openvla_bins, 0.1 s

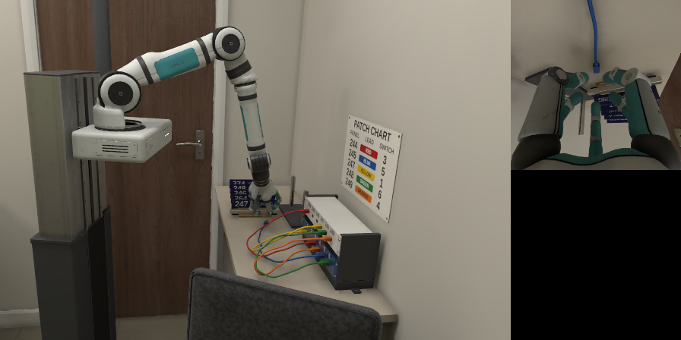R 38 148 1570, 10 71 70, -34 -63 70, 46, tips 0 -31 147, 29 -9 147, 18 25 147, -18 25 147, -29 -10 147. Base. Camera 651, 5 -96 -27

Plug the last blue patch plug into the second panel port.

127 132 132 135 127 127 74 128 128 128 128 128 128 128 128 128 128 128 128 128 128 128 128 128 128
